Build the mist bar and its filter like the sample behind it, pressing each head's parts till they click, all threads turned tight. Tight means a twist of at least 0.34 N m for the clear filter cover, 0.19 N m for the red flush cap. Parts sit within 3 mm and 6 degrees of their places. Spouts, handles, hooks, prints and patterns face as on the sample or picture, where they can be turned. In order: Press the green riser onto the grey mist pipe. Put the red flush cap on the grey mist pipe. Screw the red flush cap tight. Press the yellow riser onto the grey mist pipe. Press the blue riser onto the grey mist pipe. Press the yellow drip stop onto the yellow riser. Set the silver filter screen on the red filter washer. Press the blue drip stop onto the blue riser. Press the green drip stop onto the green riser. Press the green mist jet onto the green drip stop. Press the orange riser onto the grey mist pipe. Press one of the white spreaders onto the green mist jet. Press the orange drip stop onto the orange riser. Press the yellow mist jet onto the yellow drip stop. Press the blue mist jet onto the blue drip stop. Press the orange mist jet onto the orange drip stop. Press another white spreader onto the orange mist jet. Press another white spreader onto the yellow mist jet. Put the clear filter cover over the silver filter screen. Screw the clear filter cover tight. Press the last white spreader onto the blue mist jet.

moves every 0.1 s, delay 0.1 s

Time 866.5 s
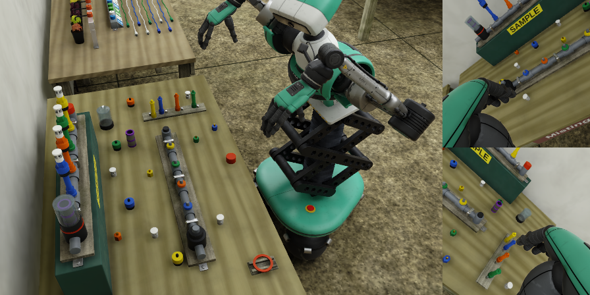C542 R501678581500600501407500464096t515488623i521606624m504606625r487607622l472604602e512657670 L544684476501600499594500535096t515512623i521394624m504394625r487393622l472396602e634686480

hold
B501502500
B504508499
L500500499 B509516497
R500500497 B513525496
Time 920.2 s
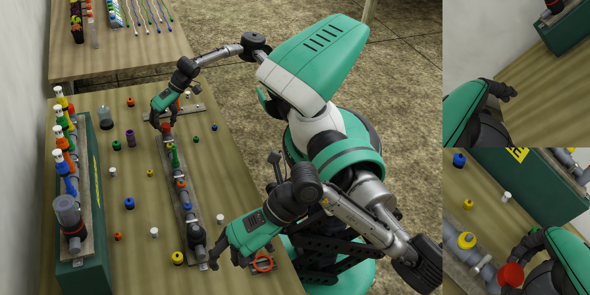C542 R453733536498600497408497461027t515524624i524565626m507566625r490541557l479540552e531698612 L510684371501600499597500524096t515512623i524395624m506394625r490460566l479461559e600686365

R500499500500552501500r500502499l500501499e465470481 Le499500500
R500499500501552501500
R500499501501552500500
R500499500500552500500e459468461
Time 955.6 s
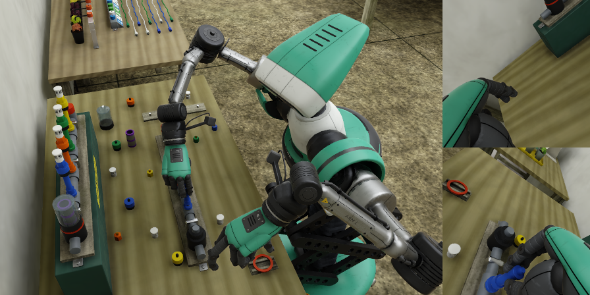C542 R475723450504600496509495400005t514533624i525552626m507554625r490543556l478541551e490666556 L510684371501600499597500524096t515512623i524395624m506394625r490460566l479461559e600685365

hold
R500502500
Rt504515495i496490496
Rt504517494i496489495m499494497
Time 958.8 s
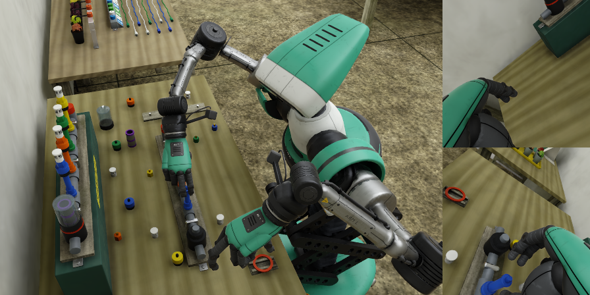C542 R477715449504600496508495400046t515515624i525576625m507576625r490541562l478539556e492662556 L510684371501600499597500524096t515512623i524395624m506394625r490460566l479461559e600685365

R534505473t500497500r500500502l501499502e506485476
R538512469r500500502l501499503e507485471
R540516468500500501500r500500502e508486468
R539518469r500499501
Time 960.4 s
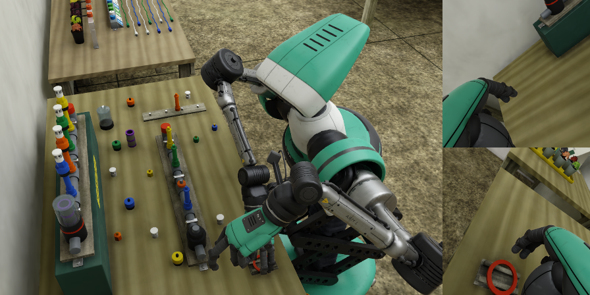C542 R527741408500600499509499400066t514506624i524587625m507587625r490540566l479539560e502661507 L510684371501600499597500524096t515512623i524395624m506394625r490460566l479461559e600685365

hold
hold
R500508501t501503500i500498500m500497500e496507499
R500516501t501505500m500498500e493514497
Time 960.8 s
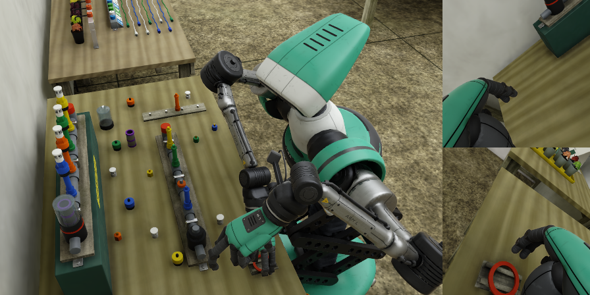C542 R527742408500600499509499400066t514506624i524587625m507587625r490540566l479539560e501662507 L510684371501600499597500524096t515512623i524395624m506394625r490460566l479461559e600685365

R500518501t501514500i500494500m500494499r500500498l500501498e493515497
R500514500t500503500i500499500m500499500r500499500l500501500e495512497
R500509500t500498500i500499500r500500501e496509498
R500505500r500500501l500500501e496507500
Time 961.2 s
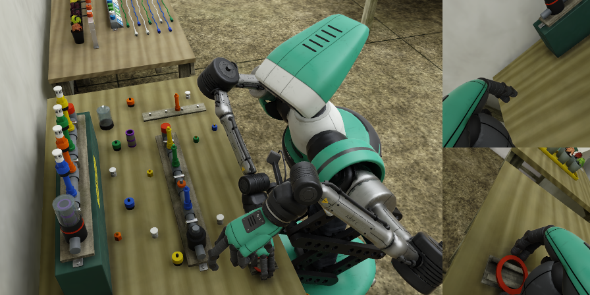C542 R527748408501600499509499400052t515516624i524583626m506583625r490540565l479539558e499667506 L510684371501600499597499524096t515512623i524395624m506394625r490460566l479461559e600685365

Re498504500
Rt500494500
Rt500493501
hold
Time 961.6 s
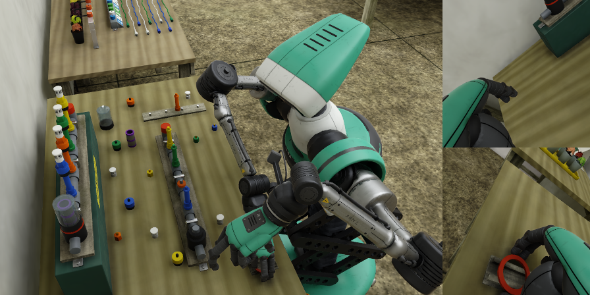C542 R527749407501600499509499400055t515514624i524584626m507584625r490540566l478539559e498669506 L510684371501600499597500524096t515512623i524395624m506394625r490460566l479461559e600685365

Rt500500501i500497500m500497500
R500501502t500501500i500495500m500495500e497503502
R499500501t500502500e495506503
R499499500i500499500m500499500e497504502
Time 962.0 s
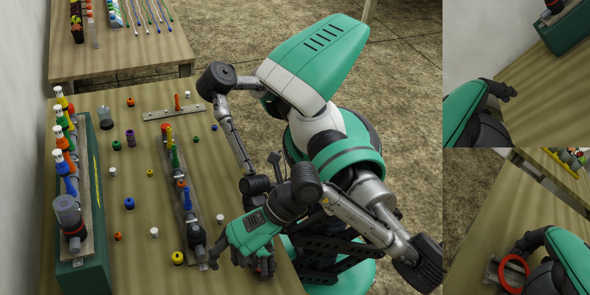C542 R527748408500600499509499400051t515514624i524580626m507580625r490540566l478539559e497670506 L510684371501600499597500524096t515512623i524395624m506394625r490460566l479461559e600685365

R500499500t500502500r500500499l501500499e499502500
Rm500501500
hold
Ri500499500m500499500r500500499l500500499
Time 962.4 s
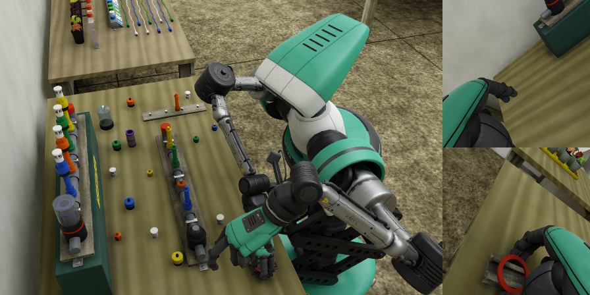C542 R527748408500600499509499400050t515516624i524580625m507581625r490540565l479539559e497670507 L510684371501600499597500524096t515512623i524395624m506394625r490460566l479461559e600685365

Rt500499500i500498500m500498500r500500501l500500501
hold
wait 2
R498491501e496502505
R494481503e490508510
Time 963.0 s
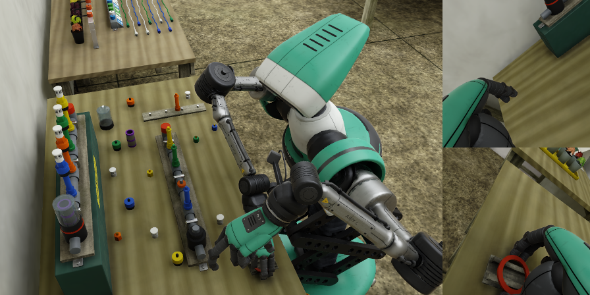C542 R527748408500600499509499400049t515515624i524578626m506579625r490540566l479539560e496671507 L510684371501600499597500524096t515512623i524395624m506394625r490460566l479461559e600685365

R484474506e484514518
R474473510e481520522
R463474515500501500500e481519527
R456476517
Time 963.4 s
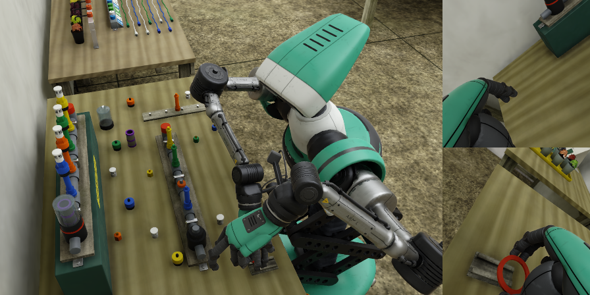C542 R521739410500600498509498400049t515515624i524578626m506579625r490540566l479539560e491676513 L510684371501600499597500524096t515512623i524395624m506394625r490460566l479461559e600685365

R453479519
R451482519
R450485519500500501500
R452490519e494505521
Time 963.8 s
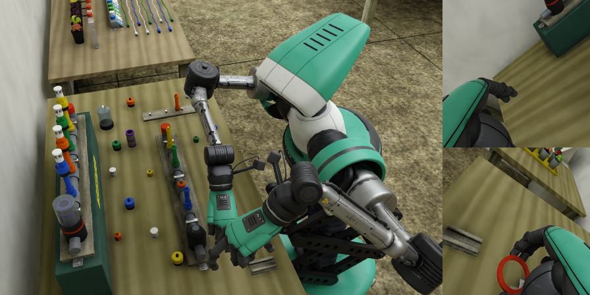C542 R502730418500600498508498400049t515515624i524578626m506579625r490540566l479539560e485680526 L510684371501600499597500524096t515512623i524395624m506394625r490460566l479461559e600686365

R460499516
R469508512
R482513507
R492514503
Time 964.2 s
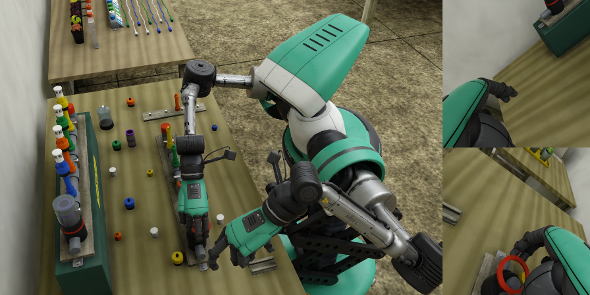C542 R484730425499600498508498400049t515515624i524578626m506579625r490540566l479539560e483685534 L510684371501600499597500524096t515512623i524395624m506394625r490460566l479461559e600685365

R498509501
hold
R500500500
hold
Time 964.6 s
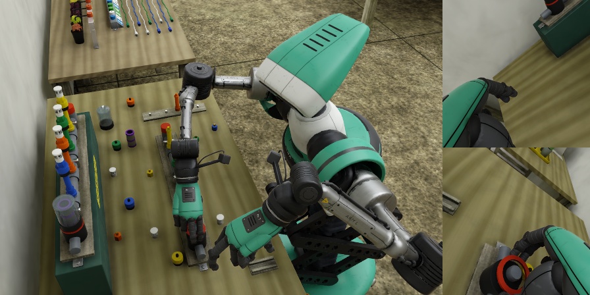C542 R483733425499600498508498400049t515515624i524578626m506579625r490540566l479539560e483686534 L510684371501600499597500524096t515512623i524395624m506394625r490460566l479461559e600685365

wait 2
R501501500
R501503499
R501504499
R500504500
R500503500
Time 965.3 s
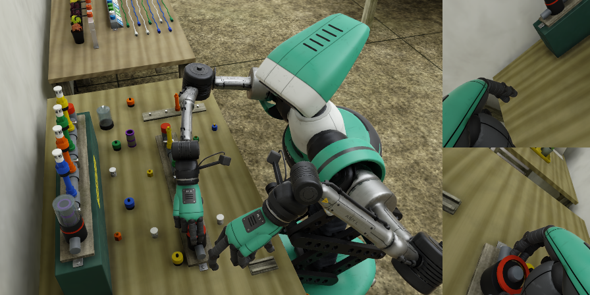C542 R483734425499600498508498400049t515515624i524578626m506579625r490540566l479539560e483686533 L510684371501600499597500524096t515512623i524395624m506394625r490460566l479461559e600685365

hold
hold
hold
R501502500
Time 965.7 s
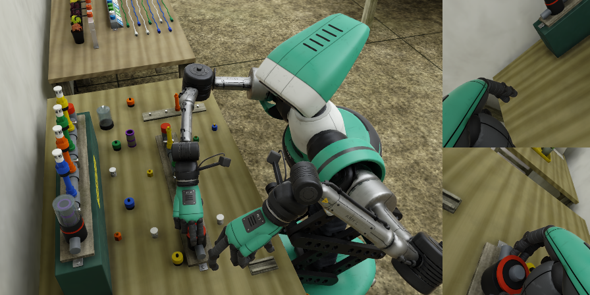C542 R483735425499600498508498400049t515515624i524578626m506579625r490540566l479539560e483687533 L510684371501600499597500524096t515512623i524395624m506394625r490460566l479461559e600685365

R501504500
hold
R500501500t500501500
R500501500
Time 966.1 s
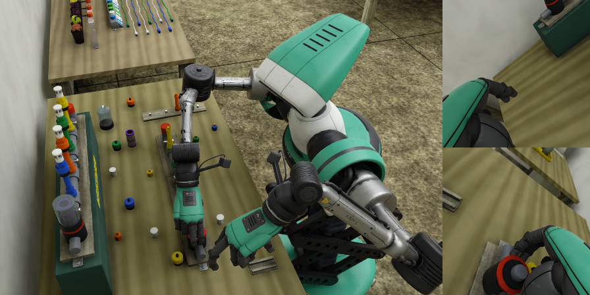C542 R483736425499600498508498400049t515514624i524578626m506579625r490540566l479539560e482687533 L510684371501600499597500524096t515512623i524395624m506394625r490460566l479461559e600685365

R500502500499500500500
hold
hold
hold
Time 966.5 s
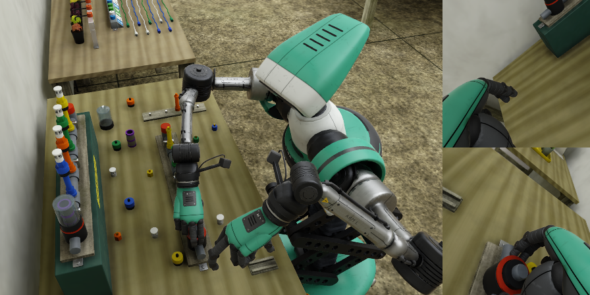C542 R483737425499600498508498400049t515514624i524578626m506579625r490540566l479539560e482688534 L510684371501600499597500524096t515512623i524395624m506394625r490460566l479461559e600685365

R500500500t500495500i500506500m500506500
Rt500493500i500507500m500509500
R500499500t500493500m500507500
Rt500497500m500503500
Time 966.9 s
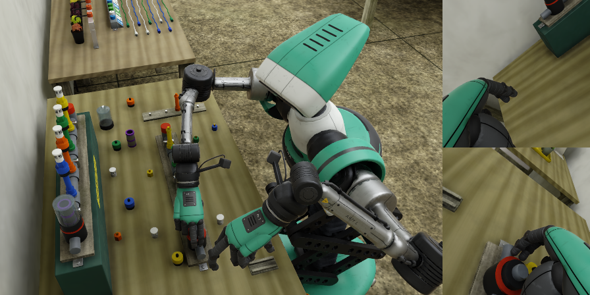C542 R483737425499600498508498400060t515510625i524584626m507585625r490540566l479539560e482688534 L510684371501600499597500524096t515512623i524395624m506394625r490460566l479461559e600685365

R500497500m500499500
R500496500
R500491500
R500487500
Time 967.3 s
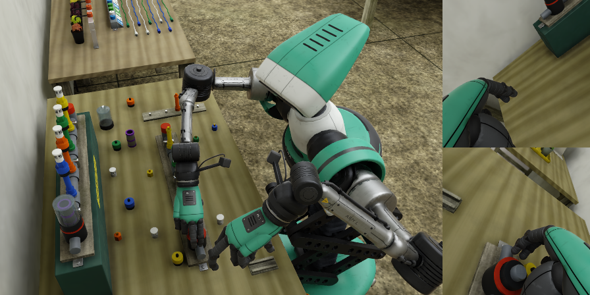C542 R483736425499600497508497400063t515508624i524585626m507586625r490540566l479539560e482687534 L510684371501600499597500524096t515512623i524395624m506394625r490460566l479461559e600685365

R501483501e502489500
R501482501
R500483500
R500488500
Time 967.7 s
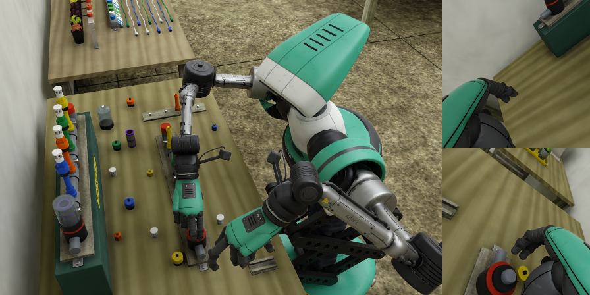C542 R483729425499600497508497400062t515508624i524585626m507585625r490540566l479539560e483684534 L510684371501600499597500524096t515512623i524395624m506394625r490460566l479461559e600685365

R500493500
hold
hold
R494499494t500503500i500498500m500497500
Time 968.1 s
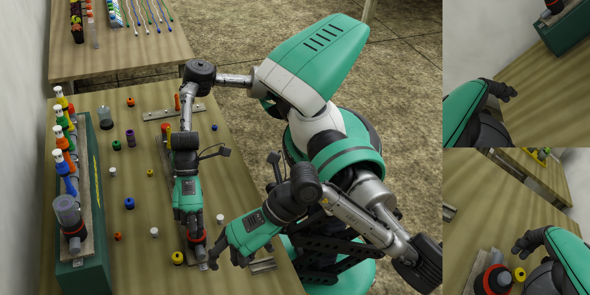C542 R483726425499600497508497400062t515508624i524585626m507585625r490540566l479539560e483683534 L510684371501600499597500524096t515512623i524395624m506394625r490460566l479461559e600685365

R488499487t500505500i500495500m500495500
R482505480m500495500
R479512477500500499500t500504500i500495500m500495500
R480519479t500504500i500496500m500496500
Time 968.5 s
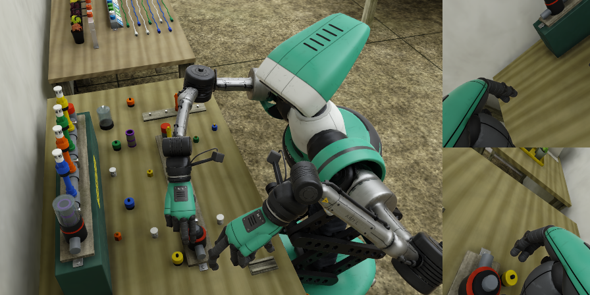C542 R477728419500600498508498400054t515512625i524581626m506581625r490540566l479539560e484685528 L510684371501600499597500524096t515512623i524395624m506394625r490460566l479461559e600685365

R483522483499500500500t500504500
R488519488t500502500
R492513492t500511499i500494499m500494499r500500498l500500498
R496507496t500502500i500498500m500498500r501500500l500499500
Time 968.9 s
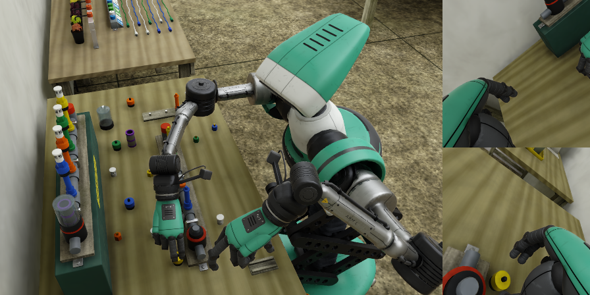C542 R471736412500600497508497400047t515516625i524577626m506577625r490540566l479539560e485691519 L510684371501600499597500524096t515512623i524395624m506394625r490460566l479461559e600685365

Ri500501500m500501500r500500501
Rt500496500i500503500m500503500r500500501l500500501
Rm500502500
R500501500t500503500i500497500m500497500e500497500
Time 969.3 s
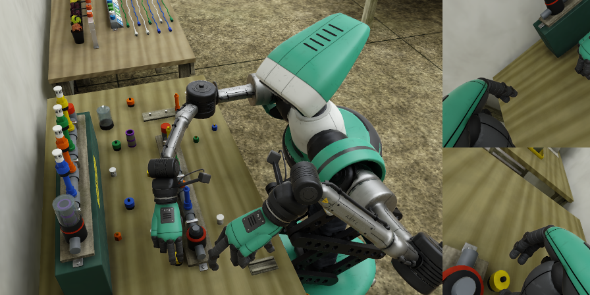C542 R470737412500600497508497400044t515518624i524577625m506577625r490540566l479539560e485692518 L510684371501600499597500524096t515512623i524395624m506394625r490460566l479461559e600685365

R500510499t500505500i500496500m500495500e500501500
R500519499i500496500
R500522500t500504500i500495500m500495500
R500519500t500504500i500496500m500495500
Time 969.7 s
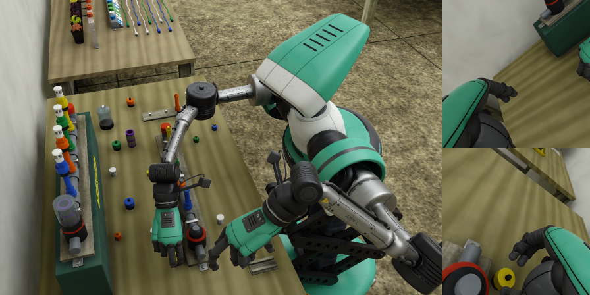C542 R470742411500600497508497400036t515522624i524573625m506572625r490540566l478539560e485693518 L510684371501600499597500524096t515512623i524395624m506394625r490460566l479461559e600685365

R500511500i500496500m500495500
Rt500504500i500496500m500495500
Rt500504500i500496500m500495500
Rt500504500i500496500m500495500
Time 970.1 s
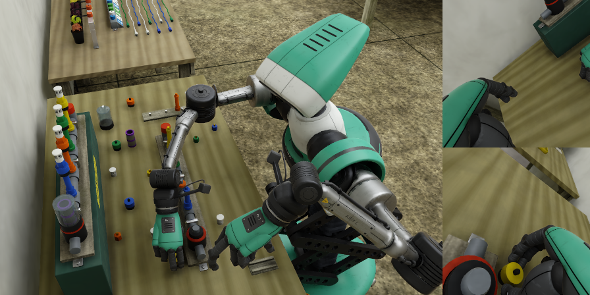C542 R470746411500600497508497400027t515525624i524568625m506567625r490540566l478539560e485696518 L510684371501600499597500524096t515512623i524395624m506394625r490460566l479461559e600685365

Rt500499500i500495500m500501500
Rt500506499i500498500m500498499
Rt501514496i499496498m500494497r500500497l501500498
Rt502521494i499493498m499491497
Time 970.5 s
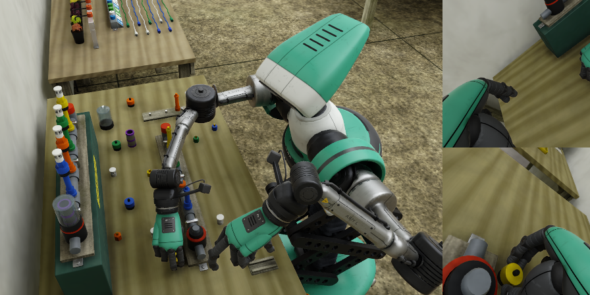C542 R470746411500600497508497400025t515525625i524566626m506566625r490540566l478539560e485696518 L510684371501600499597500524096t515512623i524395624m506394625r490460566l479461559e600685365

Rt501516496i499494498m499493498r500500497l501500497
Ri499492498m499492497r500500497l501500497
R500498501m500492497r500500497
R500491502r500500497l500500498
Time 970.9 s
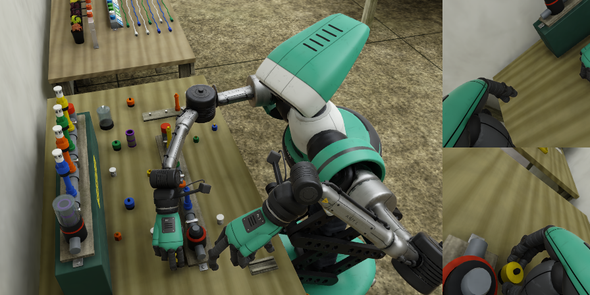C542 R470746411500600497508497400023t515528624i524566625m506565625r490540562l479539556e485696518 L510684371501600499597500524096t515512623i524395624m506394625r490460566l479461559e600685365

R500482505r500500497l500500498
R499475513
R498470522500501500500r500501497l500501498e495482524
R496467531e494480532
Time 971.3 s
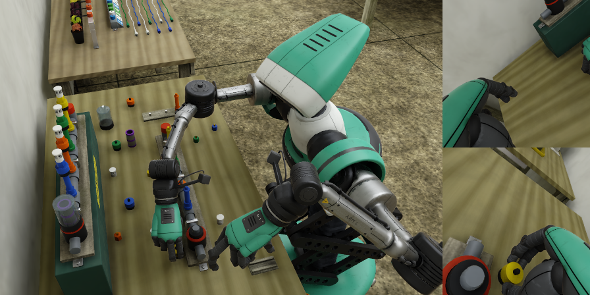C542 R469738415500600497508497400023t515528624i524566625m506565625r490540559l479539554e484694521 L510684371501600499597500524096t515512623i524395624m506394625r490460566l479461559e600685365

R495465537500502500500t501516496m500492497l500501498e495482537
R495465540t502518495i498491498m500491497r499501499e496486538
R495464541500502500500t502520494i498490497m500490496l500501499e499485539
R496466541t502521493i498489497m500489496r499501499e501487537
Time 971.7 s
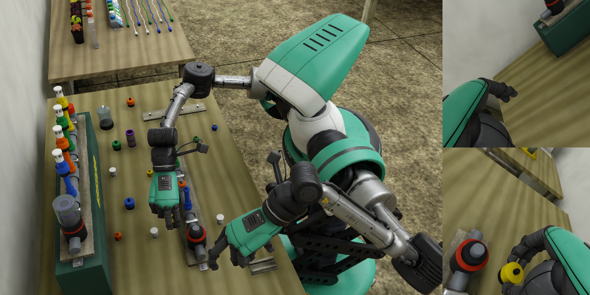C542 R468724430499600496505496400023t515528624i524566625m506565625r490541557l479541552e483686535 L510684371501600499597500524096t515512623i524395624m506394625r490460566l479461559e600685365

R495465541500502499500r500501499l500501499e503488536
R495471544r500502499e504492536
R494478548501502499500e506495539
R493485551500502500500e508501543
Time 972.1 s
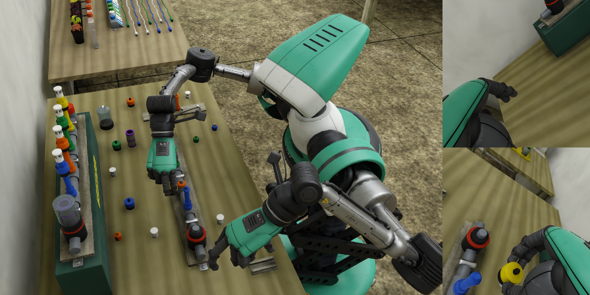C542 R466712448500600496503496400022t515528624i524566625m507565625r490543556l478542551e484681551 L510684371501600500597500524096t515512623i524395624m506394625r490460566l479461559e600685365

R493492553500502500500e511504545
R494495554500502500500e513507544
R494495553501503499500e516506542
R493496553501503499500e518507540
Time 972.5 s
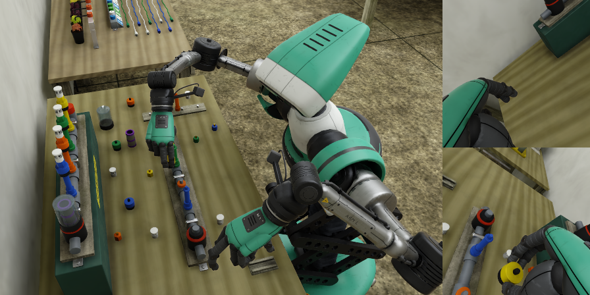C542 R464708470499600495499495400022t515528624i524566625m507565625r490543556l478542551e488682570 L510684371501600499597500524096t515512623i524395624m506394625r490460566l479461559e600685365

R493494553500502500500e520506537
R493497554500502500500e521509535
R493498553500502500500e523508533
R494501552501502500500
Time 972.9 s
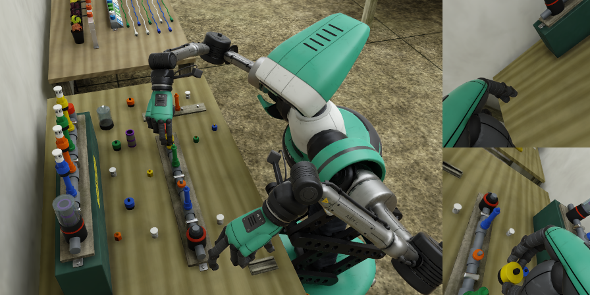C542 R461706495499600495495495400022t515528624i524566625m507565625r490543556l478542551e500686589 L510684371501600499597500524096t515512623i524395624m506394625r490460566l479461559e600685365

R494501550501502500500
R495503543501502499500
R496505535500502499500
R497507524
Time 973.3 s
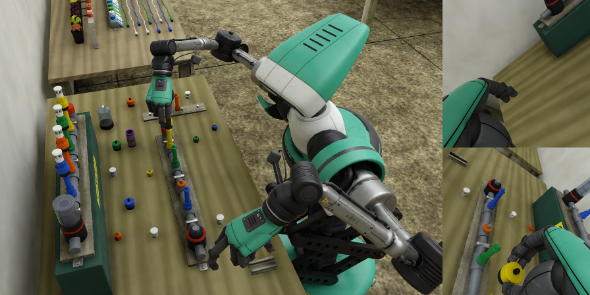C542 R459708513499600495492495400022t515528624i524566625m507565625r490543556l478542551e509690599 L510684371501600499597500524096t515512623i524395624m506394625r490460566l479461559e600685365

R498508515
R499506507
hold
hold
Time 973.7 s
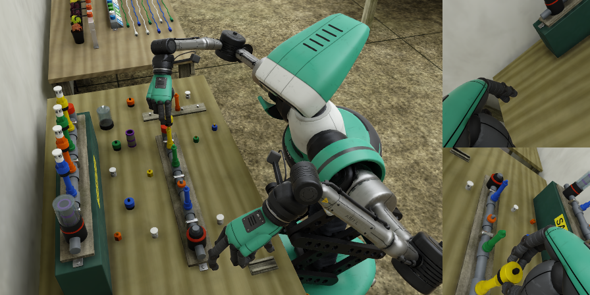C542 R458710517499600495492495400022t515528624i524566625m507564625r490543556l478542551e511691601 L510684371501600499597500524096t515512623i524395624m506394625r490460566l479461559e600685365

hold
R499503499501500500500
R498507499501500499500
R498509499
R499509500
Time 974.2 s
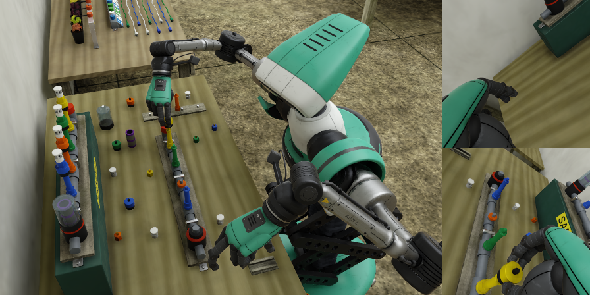C542 R458713517501600496492496400022t515528624i524566625m507564625r490543556l478542551e510692600 L510684371501600499597500524096t515512623i524395624m506394625r490460566l479461559e600685365

R500508500
R500508500
R500505500
hold
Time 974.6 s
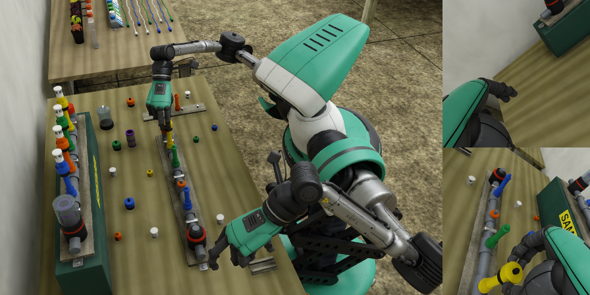C542 R458715517500600496491496400022t515528624i524566625m507564625r490543556l478542551e511693601 L510684371501600499597500524096t515512623i524395624m506394625r490460566l479461559e600685365

hold
R500508500t502524492i498487496m499489496
R500513500t502526491i498486495m499488495
R500517500t502527490
R499520500t503527490i498487496m499487495
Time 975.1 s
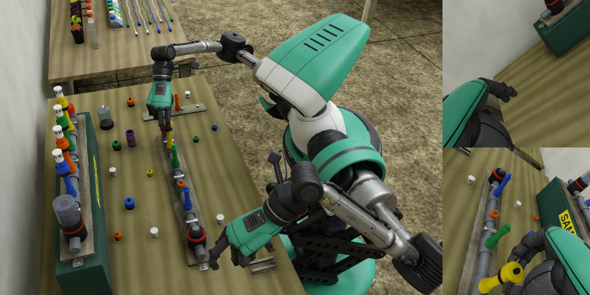C542 R458716517499600495491495400021t515528624i524565625m506564624r490543556l478542551e511693601 L510683371500600499597500524096t515512623i524395624m506394625r490460566l479461559e600685365

R499520500
hold
hold
R498510500
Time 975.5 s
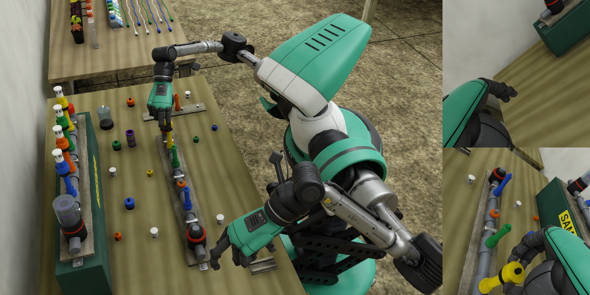C542 R458716517499600495491495401021t514528623i523565625m505563624r490543556l478542551e511693601 L510684371500600499597500524096t515512623i524395624m506394625r490460566l479461559e600685365

R499502500e499496499
R499498500501500499500
R499496500
R500496500
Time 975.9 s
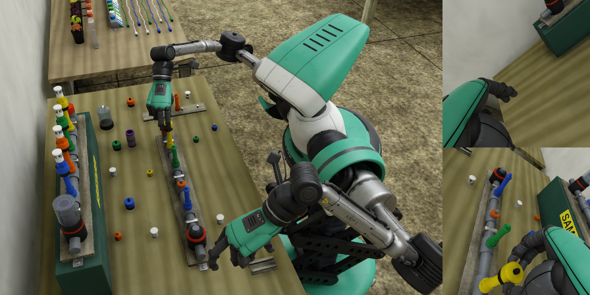C542 R458716517501600496492496400021t515528624i523566625m505563625r490543556l478542551e511692601 L510684371501600499597500524096t515512623i524395624m506394625r490460566l479461559e600686365

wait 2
R499498500t502521494i499489497m500490496
R499499500t501507498i500496499m500497499
Rt500499500i500501500m500501500
R500496500t500499500m500501500
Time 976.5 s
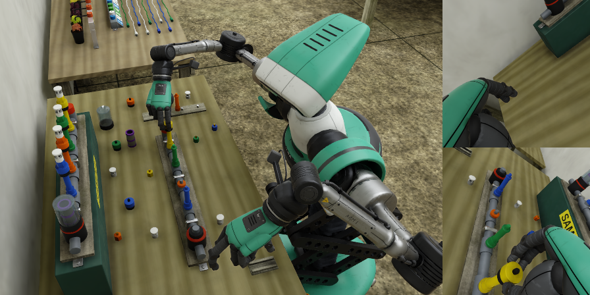C542 R458715517500600496492496400023t515528624i524566625m505564625r490543556l478542551e511692601 L510683371501600499597500524096t515512623i524395624m506394625r490460566l479461559e600685365

R500489500t500499500i499502500m500502500
R499482500t500498500i499502500m500502500
R493481503t500494500i500506500m500506500r500499501l500499501
R484485507t500490500i500509500m500510500r500500503
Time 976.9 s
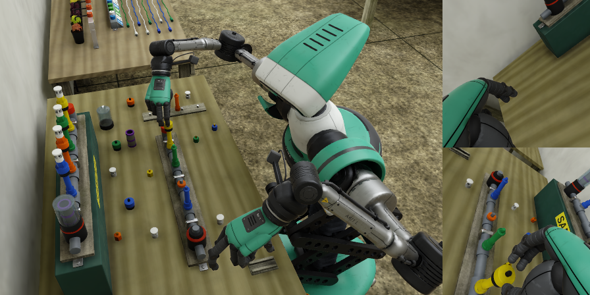C542 R457709517500600496491496400029t515524624i523570625m505567625r490543556l478541551e510691600 L510684371501600499597500524096t515512623i524395624m506394625r490460566l479461559e600685365

R472499512t500492500i500507500m501509500r500499504l500499504
R463513516m501506500r500497505l501499503
R458524518t500499500r500498506l501499506
R458528518e488503489
